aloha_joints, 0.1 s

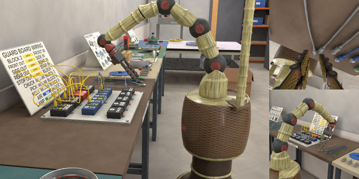R joints 23 26 21 79 -4 95 -30, 460 -203 924, -62 19 -76, 4 -96 -27, 24. Torso joints 88. Base. Camera 851 1497 1322, -22 -94 -27, -97 23 1
[0.403, 0.446, 0.366, 1.375, -0.070, 1.650, -0.522, 0.19, 0.088, 0.000, 0.000, 0.000]

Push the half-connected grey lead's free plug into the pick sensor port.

[0.415, 0.380, 0.400, 1.458, -0.099, 1.598, -0.556, 0.19, 0.088, 0.000, 0.000, 0.000]
